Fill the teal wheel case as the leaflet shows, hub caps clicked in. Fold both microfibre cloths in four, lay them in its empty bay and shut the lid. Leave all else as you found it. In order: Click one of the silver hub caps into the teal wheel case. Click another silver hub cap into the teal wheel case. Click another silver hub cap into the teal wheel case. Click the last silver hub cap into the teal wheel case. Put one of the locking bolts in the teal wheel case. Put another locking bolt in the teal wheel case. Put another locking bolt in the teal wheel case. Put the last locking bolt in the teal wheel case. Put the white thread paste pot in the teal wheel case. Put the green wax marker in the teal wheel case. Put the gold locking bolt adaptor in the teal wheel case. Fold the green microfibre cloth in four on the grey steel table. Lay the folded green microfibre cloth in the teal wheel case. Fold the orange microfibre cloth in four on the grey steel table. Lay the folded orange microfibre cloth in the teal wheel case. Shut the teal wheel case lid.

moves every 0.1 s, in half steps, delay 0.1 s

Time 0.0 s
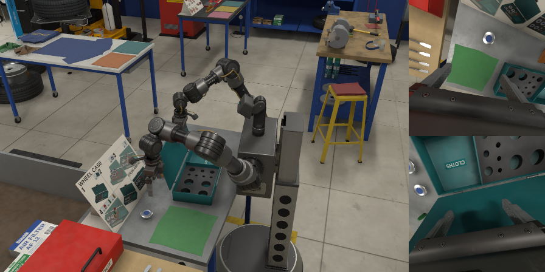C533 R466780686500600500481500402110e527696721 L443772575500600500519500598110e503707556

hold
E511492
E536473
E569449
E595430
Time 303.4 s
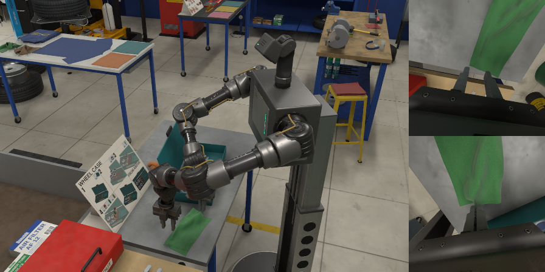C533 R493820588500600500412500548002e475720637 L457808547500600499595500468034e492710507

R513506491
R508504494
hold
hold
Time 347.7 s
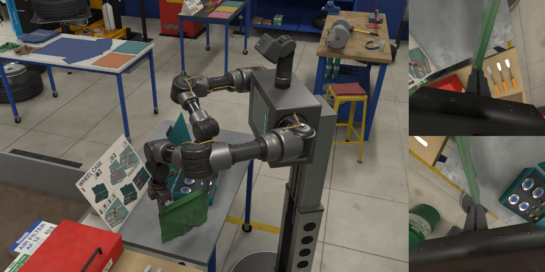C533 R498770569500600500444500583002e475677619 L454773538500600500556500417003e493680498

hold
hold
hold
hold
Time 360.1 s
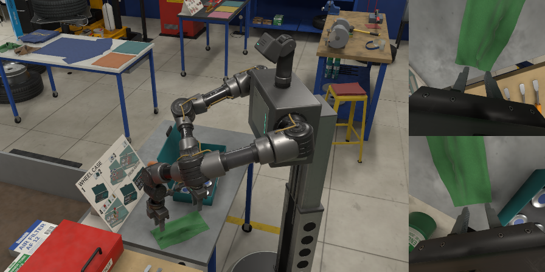C533 R487810582500600500450500587036e473712633 L448810551501600501561500421036e489708521

R494496513499536498500 L535490486499472502500
R494496513498536499500 L535492485500472500500
R494496513498536499500 L537492485501472498500
R494498513499536498500 L537492485501472498500
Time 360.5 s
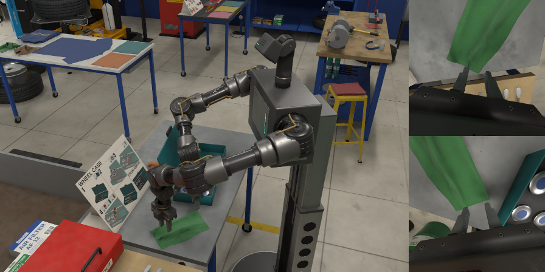C533 R486809585501600498474502597036e472713638 L455808548500600500576501435036e491708511

R494498513499536498500 L535492485498472499500e509496465
R494498513499536498500 L535492486498472499500e511496466
R495500511499536498500 L536494491500472500500e510500470
R497500510498536499500 L537496491500472500500
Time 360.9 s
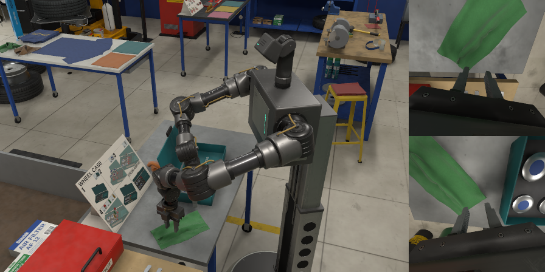C533 R485809588502600497500503600036e472715643 L462807545500600500587500451036e493707503

R497500510499536498500 L542498497500472500500
R497502510499536498500 L545498502502470499500
R498504508499536498500 L548502513504468499500
R500504506499536496500e500506515 L553508518504468499500
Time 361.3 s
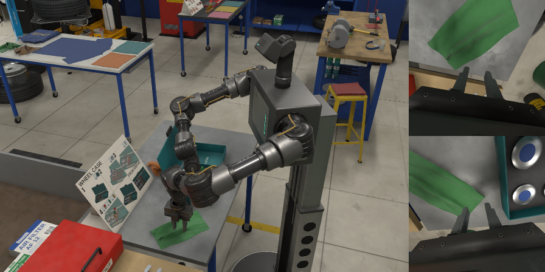C533 R484809590503600495526504596036e472717648 L471806545499600501596501471036e496709497

R500504506499536496500 L555510525504468501500
R499504504499536496500 L555510527506468502500
R501506504499536496500 L557510528506468500500
R501508502499536496500 L555508527506468500500
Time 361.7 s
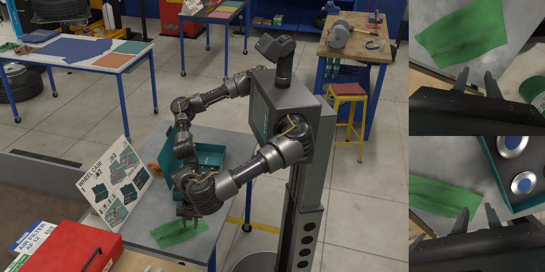C533 R484810591504600493551504586036e472719650 L482808550498600504600502494036e499714494

R501510502499534496500 L557510528504468499500
R502508501497534497500 L555510527504466499500
R501510502497536497500 L550512528506466500500
R501512502499536496500 L544516530506468502500
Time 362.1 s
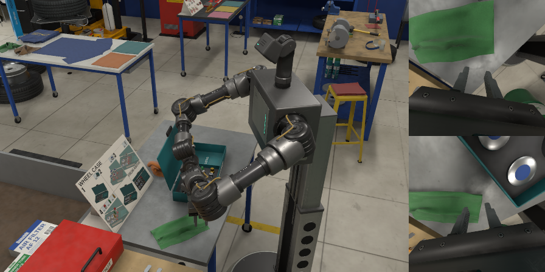C533 R485812591505599491571503571036e473722653 L493810555497600507598502518036e502720493

R502522499499532496500 L528526541506472502500e504532524
R505534497499528496500 L512538549506474500500
R503542497499524498500 L494546552504478499500
R503542495499518498500 L483548549504484499500
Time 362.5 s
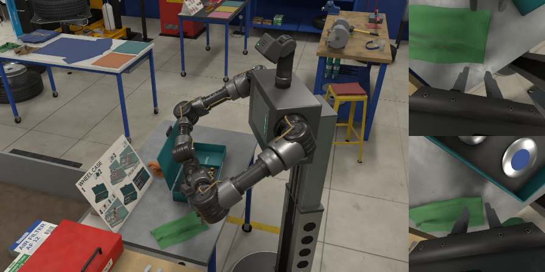C533 R485817591506599489585501553036e475727655 L498817564495599511593501538036e503727497

R503534495499512498500 L481538540504490501500
R503522495501508498500 L486526527504492501500
R501512496500506500500 L492512514
R501504498 L499504504
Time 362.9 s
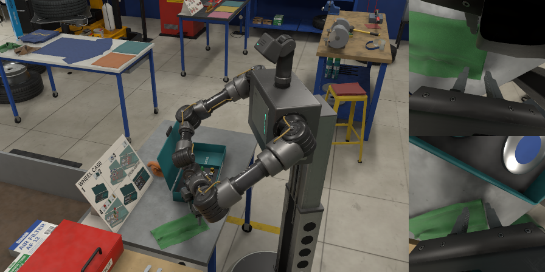C533 R486824590507599488589500546036e478732655 L495824571494599512589500545036e504734505

hold
hold
hold
R501504498496500499500 L497504505502500501500
R503508497493500496500 L494510509505500503500
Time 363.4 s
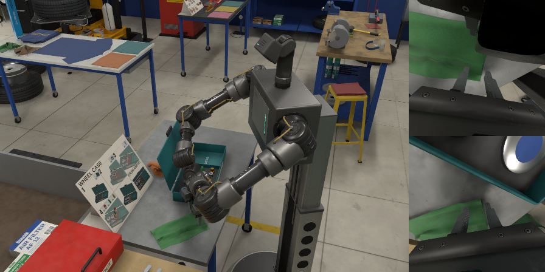C533 R486824590506599488589500545036e478733655 L495824572494599513589500545036e504734505

R502512499 L496512507
R500512500 L499512502
R502510501 L500508500
hold
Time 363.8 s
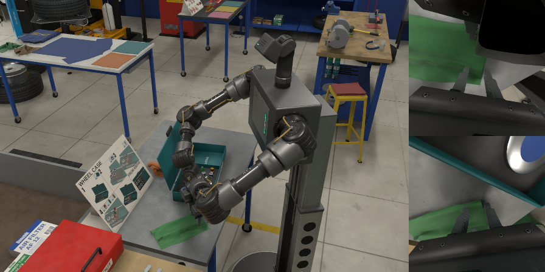C533 R486826589508599485589500545036e479734656 L494826573492599515589500545036e505736505

hold
hold
R500500500
R500504500 L500504500
R500506500 L500506500
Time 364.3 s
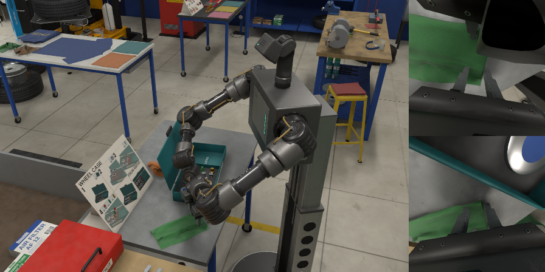C533 R486827589508599485589500545036e479735656 L494827573492599515589500545036e505736505

R500508500 L500508500
R500506500 L500508500
R500506500 L502508501
R500506500 L502506501
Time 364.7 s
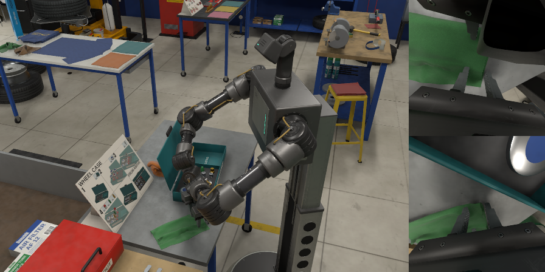C533 R486828589508598485589500545036e480735656 L494828573492599515589500545036e506737505

R500508500 L500506500
R500500500 L500500500
hold
hold
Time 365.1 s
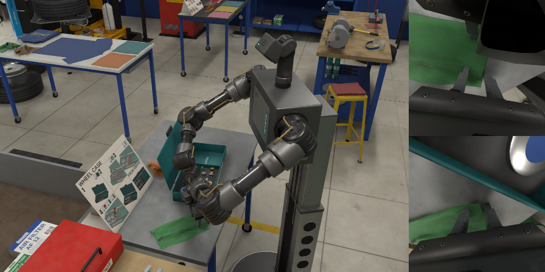C533 R486828589508599485589500545036e480736656 L494828573492599515589501545036e506737505

hold
hold
hold
hold
